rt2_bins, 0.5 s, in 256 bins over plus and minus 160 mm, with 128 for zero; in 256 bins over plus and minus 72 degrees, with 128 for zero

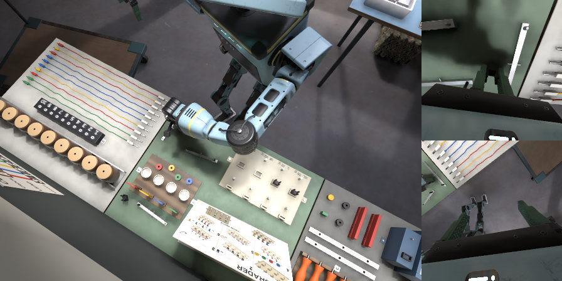R 362 -338 381, 0 0 -100, 0 -100 0, 110. L 470 38 30, -1 0 -100, 20 -98 0, 24. Base. Camera 627 446 1107, -20 -23 -95, -76 66 0

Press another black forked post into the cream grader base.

0 128 128 128 128 128 128 0 119 155 161 128 128 129 255 128 128 128
